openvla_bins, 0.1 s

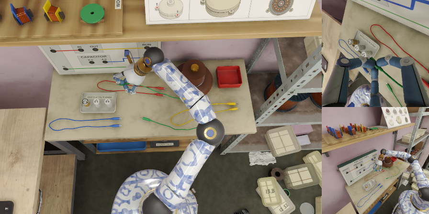R -161 -98 1120, -54 31 78, 84 20 50, 8, tips 0 -10 129, 12 5 131, -12 5 132. Base. Camera 1129, -1 -36 -93

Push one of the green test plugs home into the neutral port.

119 124 127 128 130 143 0 128 128 128 128 128 128 128 128 128 128 128 128
